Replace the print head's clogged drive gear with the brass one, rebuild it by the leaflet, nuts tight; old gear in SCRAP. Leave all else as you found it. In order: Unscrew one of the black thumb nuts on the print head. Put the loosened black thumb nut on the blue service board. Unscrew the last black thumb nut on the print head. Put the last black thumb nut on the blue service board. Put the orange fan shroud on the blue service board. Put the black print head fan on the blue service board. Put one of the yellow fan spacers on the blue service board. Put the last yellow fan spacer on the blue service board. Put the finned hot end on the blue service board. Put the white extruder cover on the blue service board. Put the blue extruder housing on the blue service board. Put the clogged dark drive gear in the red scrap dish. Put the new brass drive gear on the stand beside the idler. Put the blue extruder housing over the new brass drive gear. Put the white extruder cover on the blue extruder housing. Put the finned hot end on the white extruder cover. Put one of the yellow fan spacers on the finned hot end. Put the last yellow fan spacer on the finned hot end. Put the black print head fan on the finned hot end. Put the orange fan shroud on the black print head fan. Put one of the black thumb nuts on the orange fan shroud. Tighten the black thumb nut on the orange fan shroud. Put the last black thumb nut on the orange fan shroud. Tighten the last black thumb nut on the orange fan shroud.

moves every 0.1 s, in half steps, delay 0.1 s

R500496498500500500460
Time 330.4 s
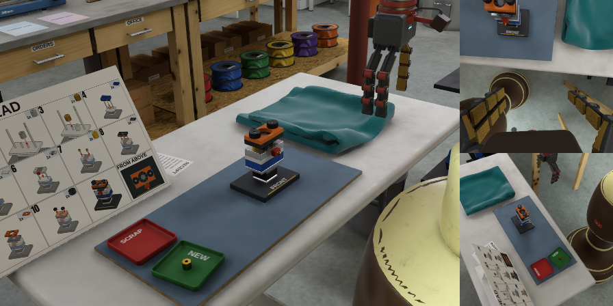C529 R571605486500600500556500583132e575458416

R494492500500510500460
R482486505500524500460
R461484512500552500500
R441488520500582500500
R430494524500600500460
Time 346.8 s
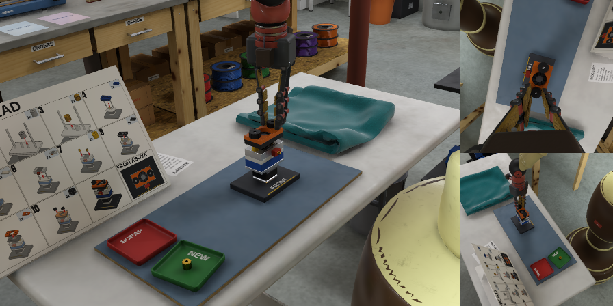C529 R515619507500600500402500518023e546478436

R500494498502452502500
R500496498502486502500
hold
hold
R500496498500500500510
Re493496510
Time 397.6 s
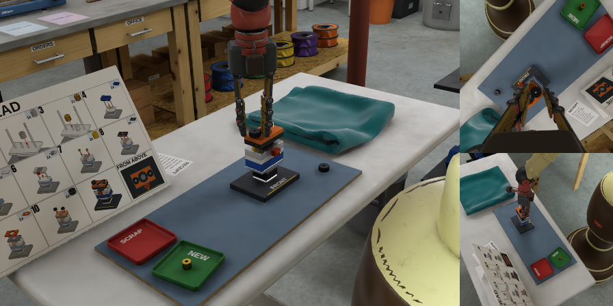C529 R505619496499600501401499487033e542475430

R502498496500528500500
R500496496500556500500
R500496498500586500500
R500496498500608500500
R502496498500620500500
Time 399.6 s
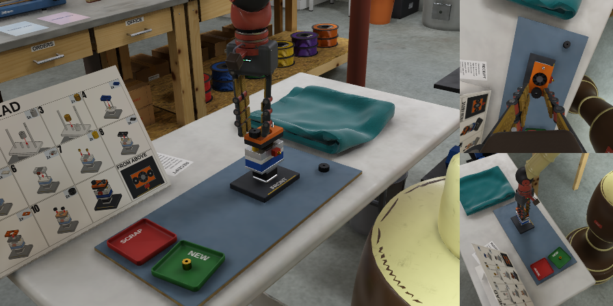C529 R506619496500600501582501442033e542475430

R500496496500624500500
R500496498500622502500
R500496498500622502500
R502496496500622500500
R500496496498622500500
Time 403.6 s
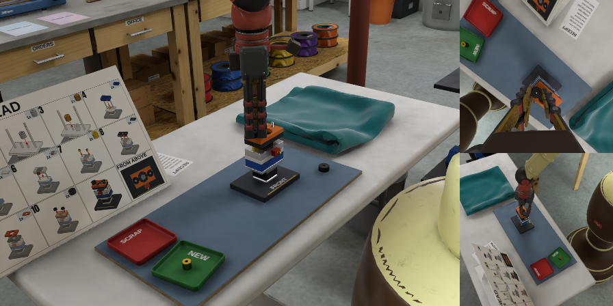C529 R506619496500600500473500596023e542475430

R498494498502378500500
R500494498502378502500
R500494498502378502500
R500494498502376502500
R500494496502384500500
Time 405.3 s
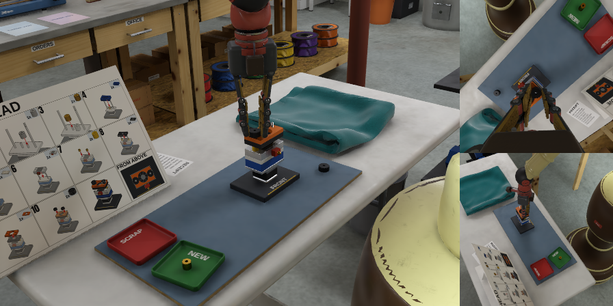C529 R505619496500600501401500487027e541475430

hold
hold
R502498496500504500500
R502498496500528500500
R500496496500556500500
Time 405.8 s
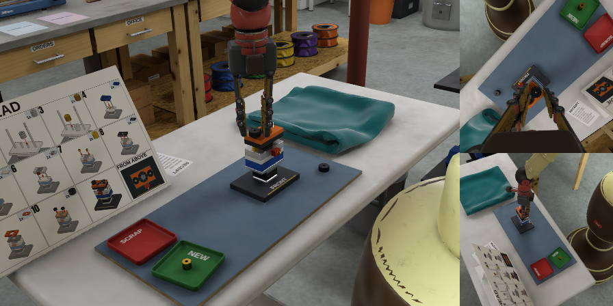C529 R506619496500600500400500494033e542475430

R500496498500584500500
R500496498500606500500
R502498498500616500500
R500496498500618500500
R500496498500618500500
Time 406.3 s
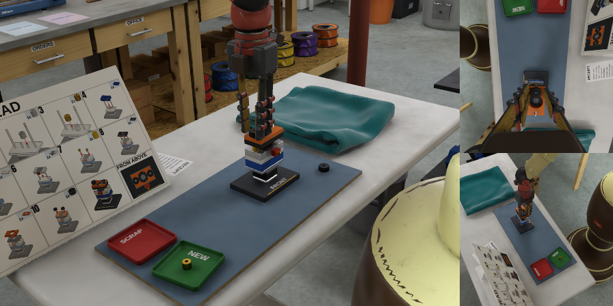C529 R506619496500600500435499576033e542475430

R500496498500618500500
R502496498500618500500
R502496498500618500500
R502496498500618500500
R500496496500618500500
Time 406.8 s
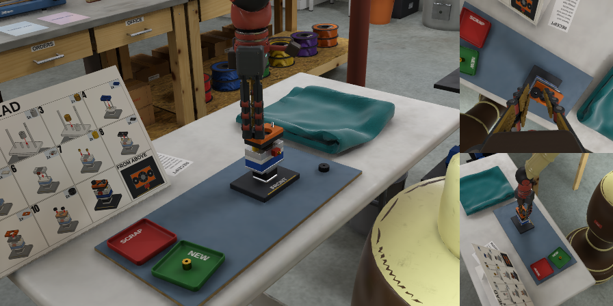C529 R506619496500600501535499594033e542475430

R500496496500618500500
R500496496500618502500
R500496498500618502500
R502496498498618500500
R502496496498618500500
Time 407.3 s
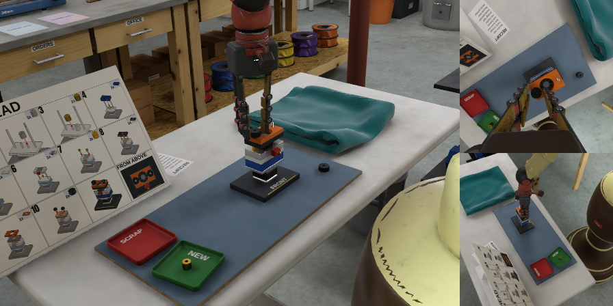C529 R506619496500600501599500515033e542475430

R500496496500618500500
R500496496500618500500
R500496498500618500500
R500496498500618500500
R500496498500610500500
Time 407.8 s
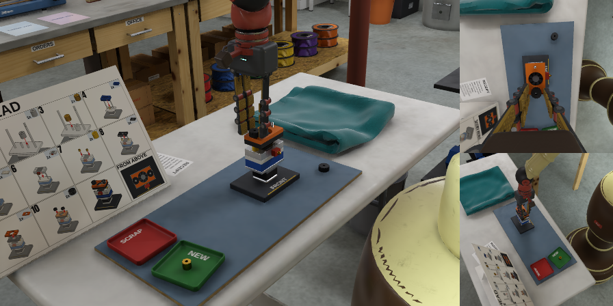C529 R506619496500600500561500420033e542475430

R500496496500570500500
R500496496500528500500
hold
hold
R500496498502500500486
hold
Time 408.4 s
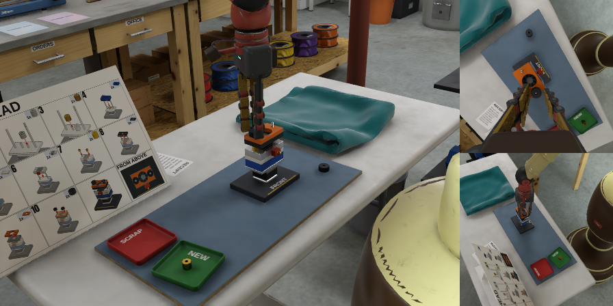C529 R506619496500600500532500405033e542475430

hold
hold
hold
hold
hold
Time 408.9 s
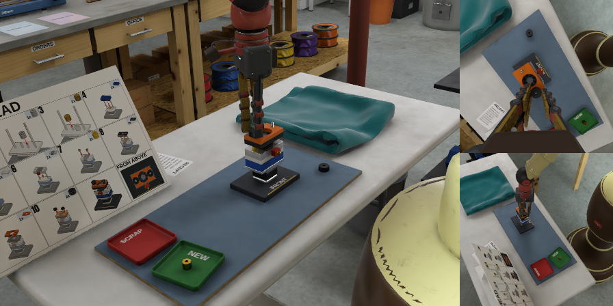C529 R506619495500600501532501405024e542475430

hold
R500498498500494500494
R500498498500472500500
R500498498500444500500
R500498498500416500500
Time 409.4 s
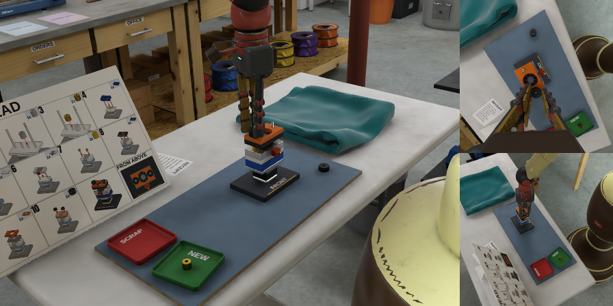C529 R506619495500600501551501414023e542475430

R500498498500394500500
R500498498500384500500
R500498498500382500500
R500498498500382500500
R500498498500382500500
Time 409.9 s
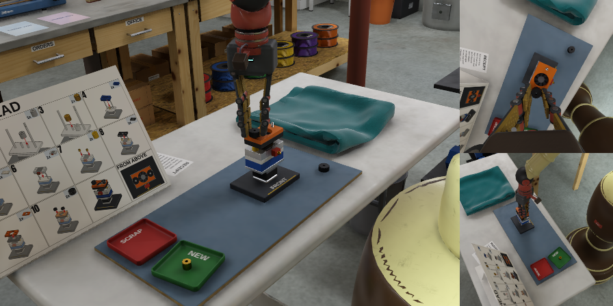C529 R506619496500600500600500497023e542475430

R500498500502382500500
R500498500502382500500
R500498500502382500500
R500498500502382500500
R500498500502380500500
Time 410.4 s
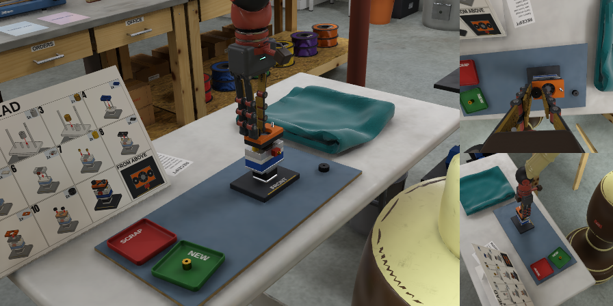C529 R506619496499600500551500586023e542475430

R500498500502380500500
R500498500502382500500
R500498498502382500500
R500498498502382500500
R500498498502382500500
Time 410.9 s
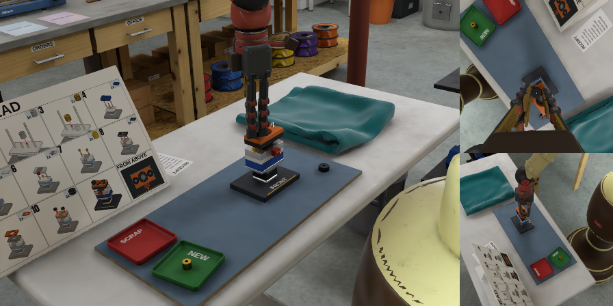C529 R506619496500600500449500586023e542475430

R500498498502382500500
R500496498502382500500
R500496498502382500500
R500496498502390500500
R500494498502428502500
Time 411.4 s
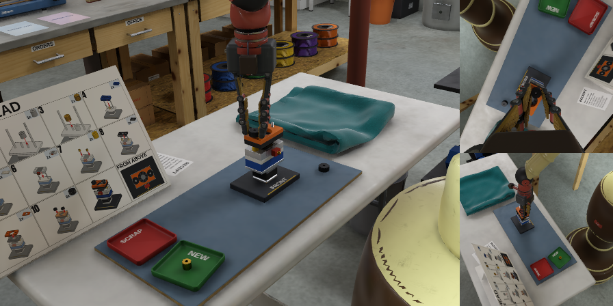C529 R506619496500600500400500499023e542475430

R500492498
R500490498500496500500
hold
R500496498
hold
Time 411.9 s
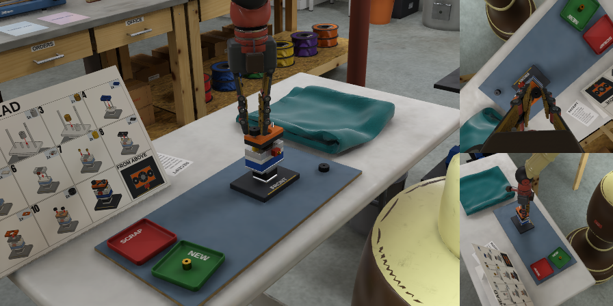C529 R505618496500600500401500487023e542475430

Re494496508
R502492498
R502484498
R500470498
R504458502502502500500
R521456523500518500500
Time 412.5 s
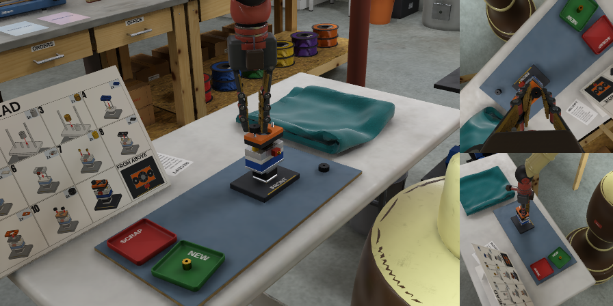C529 R505614496499600501401500487023e543472428

R541464551500536500500
R557486574498552500500
R563510582500560500500
R561532582500564500500
R557548574502560500500
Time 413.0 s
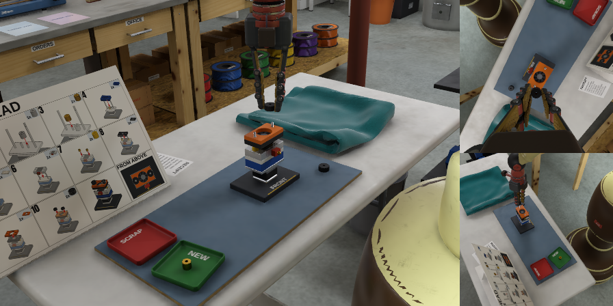C529 R518611512499600500404499527023e549477438

R548568561502546500500
R539582549502530498500
R526592530502514498500
R513594517
R506586504504500500500
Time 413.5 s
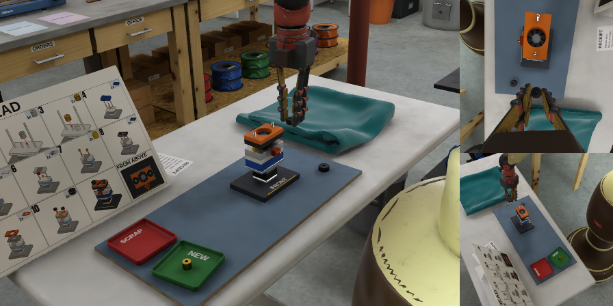C529 R528631526499600499416500554023e551493452

R502572498
R500554496
R498540496
R498528496
R500516498
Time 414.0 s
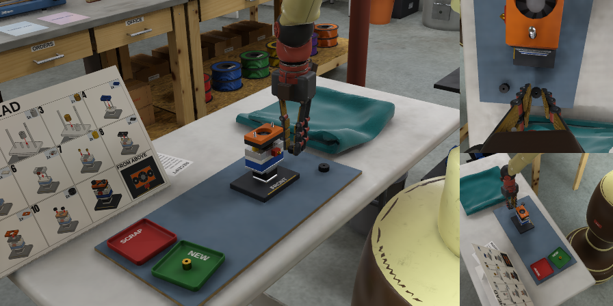C529 R528648526499600500416499554023e550503457

R500504498
hold
hold
hold
R500504498
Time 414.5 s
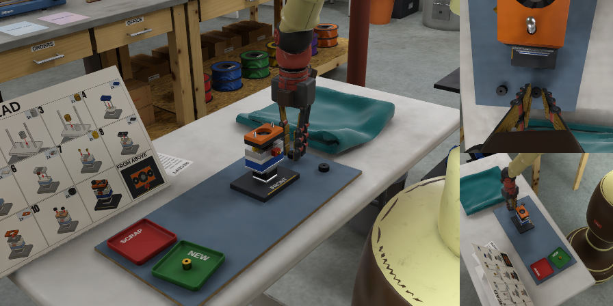C529 R528650526499600501416499554023e550503457

R500510498
R502510498
R502504498
hold
R500498496
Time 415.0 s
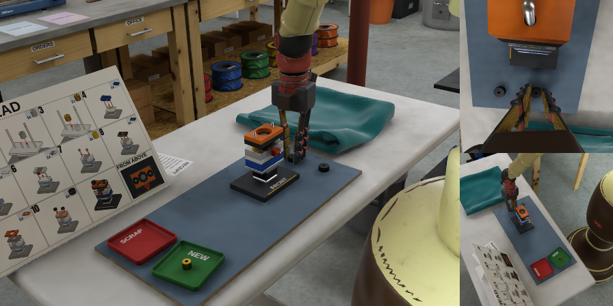C529 R528652527499600501416499554023e549505458

hold
hold
R500498498500500500512
hold
hold
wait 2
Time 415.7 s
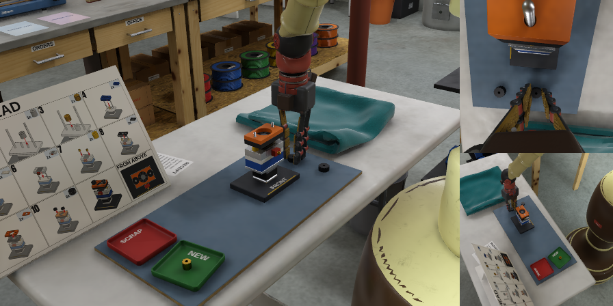C529 R528652527500600500416499554026e549505458

hold
hold
hold
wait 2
R500482496500500500540
R500464496500500500540
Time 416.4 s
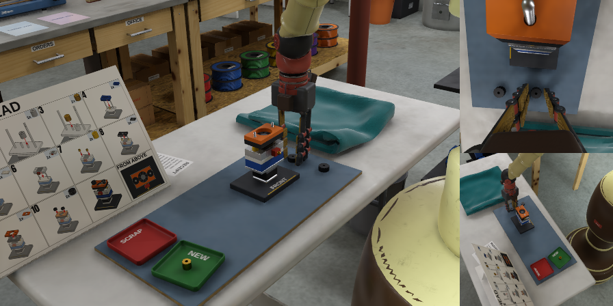C529 R528652527499600500416499554035e549505458

R500434498500500500540
R500410496500506500540
R498392494500534500540
R495388488500566500540
R485388477498592500540
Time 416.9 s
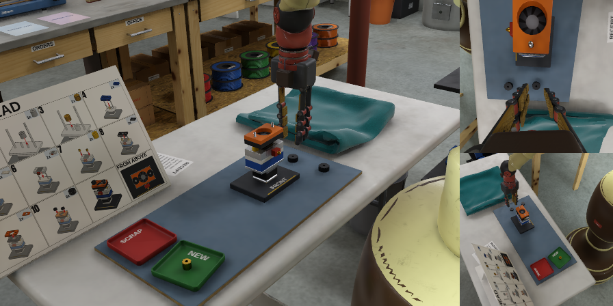C529 R528632526499600501426499567037e551490449

R476392464498608500540
R463408446498616500540
R454426433498616500535
R447456422498610500500
R445484420498600500500
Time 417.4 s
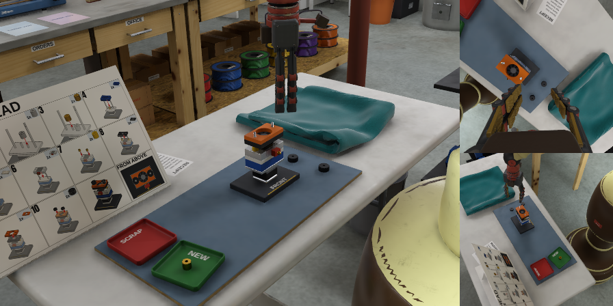C529 R520609514500600502513498599078e549474434

R454516431496580502500
R469532454498558502500
R486534475498534500500
R495522490498518500500
R500508494500508502500
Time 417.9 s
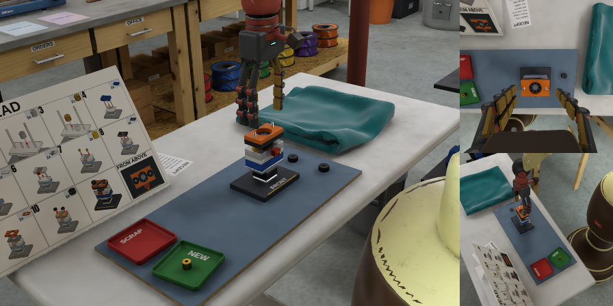C529 R511615502500600501564499577090e545474432

hold
hold
R500496498
hold
hold
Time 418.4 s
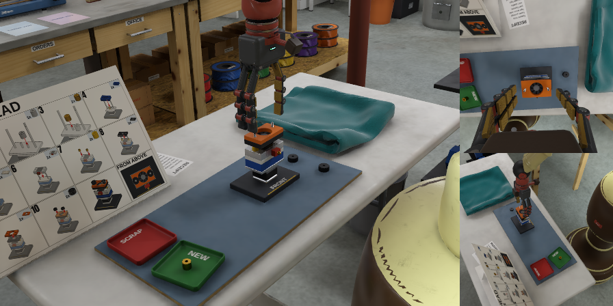C529 R511616501499600501566500575090e545474432

hold
R500496498
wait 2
R500508498
R500518498
R502526496
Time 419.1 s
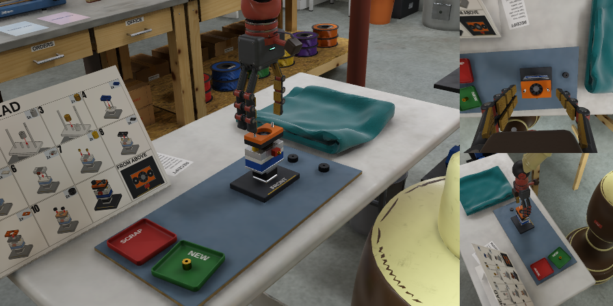C529 R510617501499600501566500575090e544476433

R500524496
R500518496500500500500
R500508498
R502502498
hold
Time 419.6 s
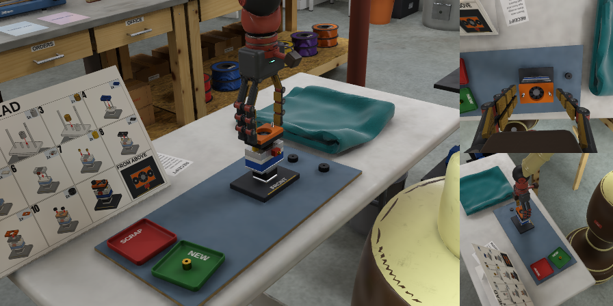C529 R510623501499600500566500575090e543478435

hold
R500496498
R500496498500500500481
hold
hold
hold
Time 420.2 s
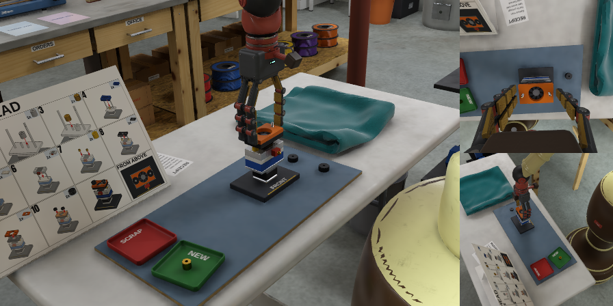C529 R511623501499600500566500575090e543478435

hold
hold
hold
hold
R500494498500500500493
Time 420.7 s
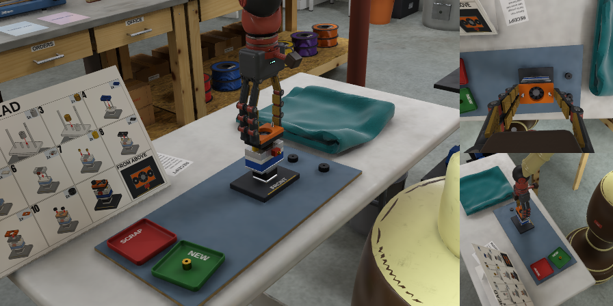C529 R511623501499600500566500575077e543478435

R500486498500500500504
R500474498
R500454496
R496442494
R471446482
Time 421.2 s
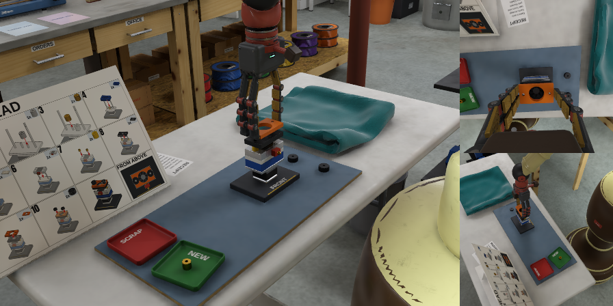C529 R510617501499600501566500575077e545474431

R444466466
R421488457
R411504454
R411518452
R415526455500498502500
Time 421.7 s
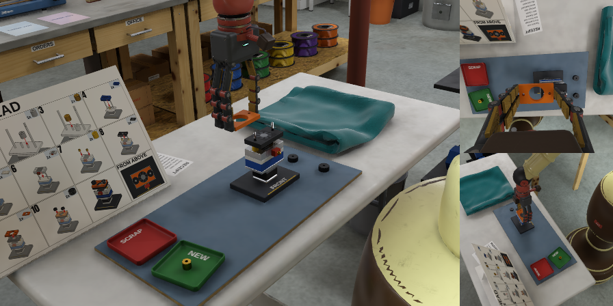C529 R493612493500600500566499575077e535474426

R421540455
R427552457
R434564464
R444574468
R457582477
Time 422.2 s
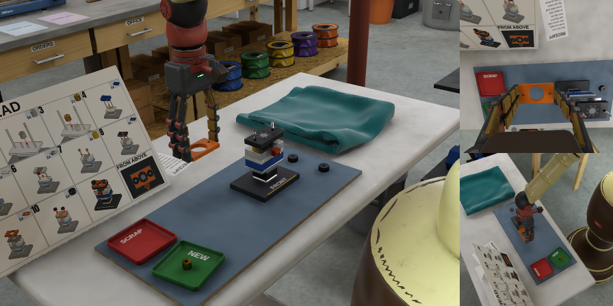C529 R473626483500600500565500576077e522484427

R471586482
R485578489
R494568496
R500548500
R504534498
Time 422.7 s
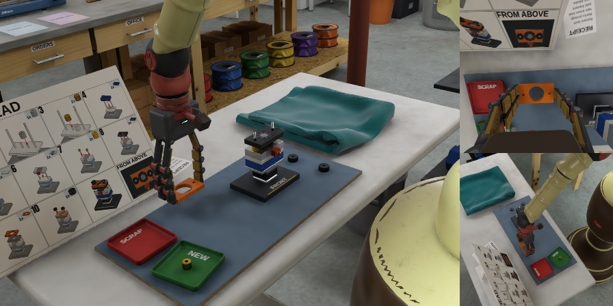C529 R467646480500600500565500576077e514497431

R502520500
R502512498
hold
hold
hold
